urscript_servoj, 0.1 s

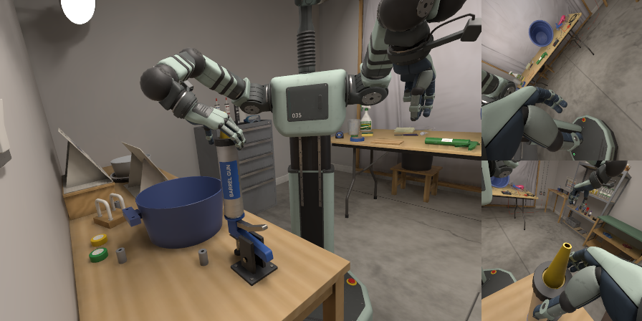R joints 126 31 28 71 -12 -82 -56, 498 -184 340, -50 9 -86, 19 98 0, 79, tips 13 -6 104, 18 85 105, 3 85 105, -10 85 102. L joints 133 3 1 63 -56 -114 -150, 489 224 376, -1 -1 -100, 87 -49 0, 46, tips 13 -10 104, 20 -69 105, 5 -68 105, -8 -34 56. Torso joints 763. Base. Camera 1052 32 433, -92 -30 -24, -29 95 -10
servoj([2.1998, 0.5404, 0.4933, 1.2330, -0.2034, -1.4267, -0.9813]) # right
rq_move(6) # right
set_thumb([0.013, -0.006, 0.104]) # right
set_index([0.018, 0.085, 0.105]) # right
set_middle([0.003, 0.085, 0.105]) # right
set_ring([-0.010, 0.085, 0.102]) # right
servoj([2.3155, 0.0447, 0.0217, 1.0920, -0.9809, -1.9871, -2.6232]) # left
rq_move(109) # left
set_thumb([0.013, -0.010, 0.104]) # left
set_index([0.020, -0.069, 0.105]) # left
set_middle([0.005, -0.068, 0.105]) # left
set_ring([-0.008, -0.034, 0.056]) # left
set_torso([0.763])
set_base([0.000, 0.000, 0.0000])

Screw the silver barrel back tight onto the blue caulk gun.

servoj([2.1946, 0.5384, 0.4954, 1.2277, -0.2034, -1.4267, -0.9809]) # right
rq_move(5) # right
set_thumb([0.012, -0.006, 0.104]) # right
set_index([0.018, 0.086, 0.105]) # right
set_ring([-0.011, 0.085, 0.102]) # right
rq_move(108) # left
set_thumb([0.012, -0.010, 0.104]) # left
set_ring([-0.008, -0.034, 0.055]) # left
set_base([0.000, 0.000, -0.0002])
